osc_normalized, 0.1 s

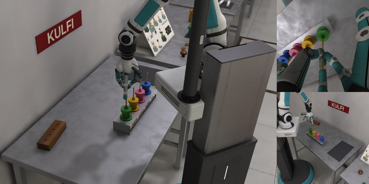R 283 291 247, 0 0 -100, 72 70 0, 3, tips 0 -8 146, 99 -33 139, 5 7 146, -7 9 146, -99 -32 140. Base. Camera -965 883 1123, 74 -39 -55, -44 -90 4

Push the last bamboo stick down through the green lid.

[-0.004, -0.002, -0.098, -0.004, -0.019, 0.000, 1.00, 0.000, 0.000, 0.000, 0.000, 0.000, 0.000, 0.000, 0.000, 0.000, 0.000, 0.000, 0.000, 0.000, 0.000, 0.000, 0.000, 0.000, 0.000]
